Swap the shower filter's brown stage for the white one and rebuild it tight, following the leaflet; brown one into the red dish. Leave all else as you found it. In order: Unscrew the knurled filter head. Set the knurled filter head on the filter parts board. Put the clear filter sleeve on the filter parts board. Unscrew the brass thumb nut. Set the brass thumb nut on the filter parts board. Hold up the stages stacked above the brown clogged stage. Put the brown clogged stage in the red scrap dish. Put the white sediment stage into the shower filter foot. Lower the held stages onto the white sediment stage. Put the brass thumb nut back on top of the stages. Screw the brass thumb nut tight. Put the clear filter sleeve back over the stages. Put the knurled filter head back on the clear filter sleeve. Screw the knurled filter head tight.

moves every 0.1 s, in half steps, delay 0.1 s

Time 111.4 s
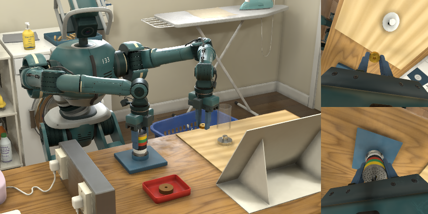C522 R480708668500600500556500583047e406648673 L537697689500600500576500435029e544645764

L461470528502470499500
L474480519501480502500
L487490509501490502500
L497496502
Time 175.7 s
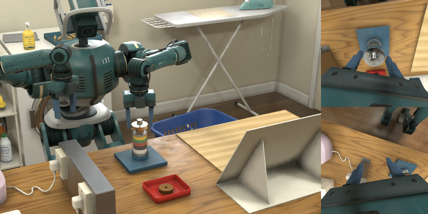C522 R415676664500600500556500583066e343638672 L480688667500600500598500522067e517639732

L500500500500390500500e493482505
L500500500499390498500
L500498500499390498500
L500500500500390500500e492482503
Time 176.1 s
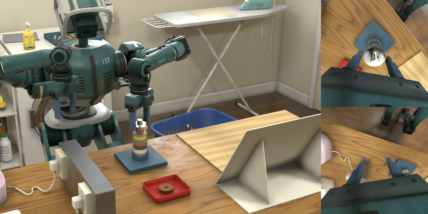C522 R415676664500600500556500583066e343638672 L480688667500600500550500587067e516635733

L502500499500390500500
L500500500499390498500
L501500502502398499482e489480505
L500500500500442500500
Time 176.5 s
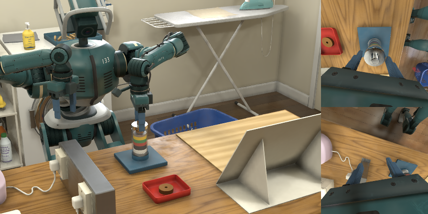C522 R415676664500600500556500583066e343638672 L480688667500600500469500595067e515632733

L499500498500496500500
L500500500500550500500
L500500500500590500500
L500500500501608502500e510518497
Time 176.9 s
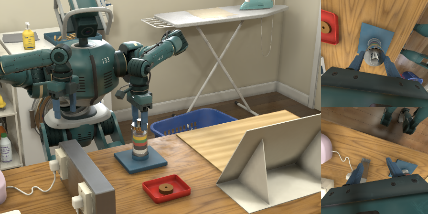C522 R415676664500600500556500583066e343638672 L480688667500600500460500592057e514631733

L500500500501610502500
L500500500501610502500
L500500500501608502500e508518497
L500500500501610502500
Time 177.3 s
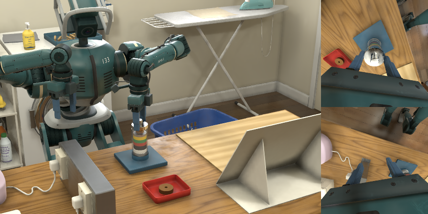C522 R415676664500600500556500583066e343638672 L480688667500600500540500592057e516635732

L500500500501608502500e506514498
L500500500501608502490
L501500502501608502500
L501500502501610502500e506516498
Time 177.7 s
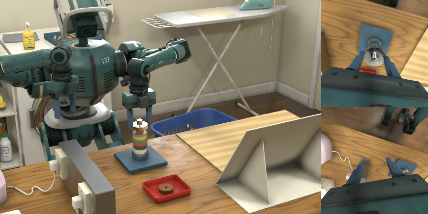C522 R415676664500600500556500583066e343638672 L480688667500600500594500533057e517639731

L501500502500610503500
L501500502501608502500e504512499
L501500502501610502500
L501500502502608503500
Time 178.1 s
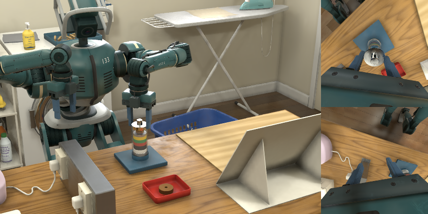C522 R415676664500600500556500583066e343638672 L480688667501600499588499452057e518642731

L501500502502608503500e502512496
L501500502503608500500
L501500502503608500500e499508496
L501500502503610500500
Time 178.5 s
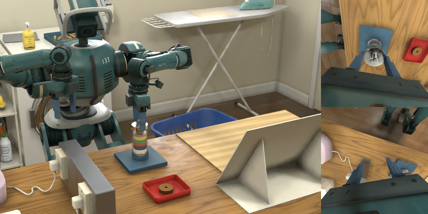C522 R415676664500600500556500583066e343638672 L480688667500600499525499403057e519645730

L501500502503608500500
L501500502503608500500e498506497
L501500502503608500500
L500500500502608499500
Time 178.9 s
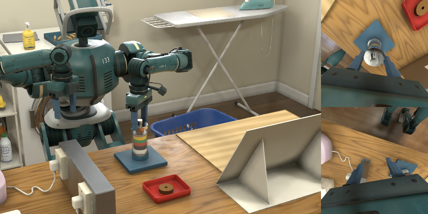C522 R415676664500600500556500583066e343638672 L480688667499600499445499416057e520647730

L500500500502610499500
L500500500502610499500e498506497
L500500500500602500500
L500500500500564500500
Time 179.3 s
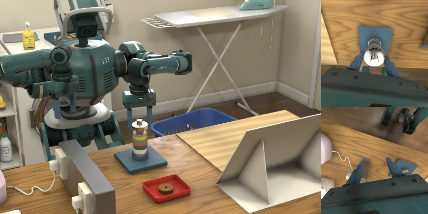C522 R415676664500600500556500583066e343638672 L480688667500600500401500483057e519649729

hold
hold
hold
L500500500500454500510e500490503
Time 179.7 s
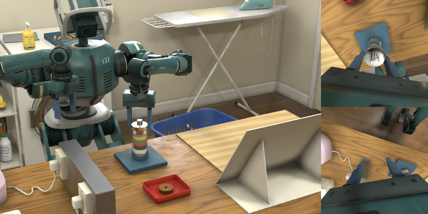C522 R415676664500600500556500583066e343638672 L480688667500600500401500511057e519650729

L500500500502408499500
L500500500500392497500
L500500500499390498500e500488503
L500500500499390498500
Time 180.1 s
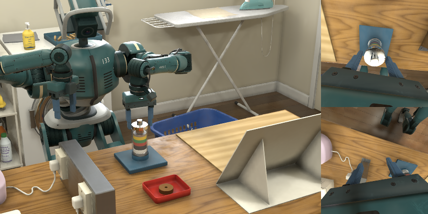C522 R415676664500600500556500583066e343638672 L480688667500600500409500458067e519649729

L500500500500388500500
L500502500500388500500e500490503
L500500500500390500500
L500498500499390498500
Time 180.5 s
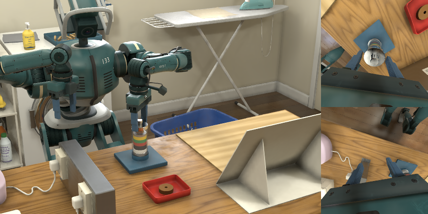C522 R415676664500600500556500583066e343638672 L480688667500600500471500404067e519646730

L500500500502390499500e497488502
L500500500502390499500
L500500500499392498500
L500500500499390498500e499486506
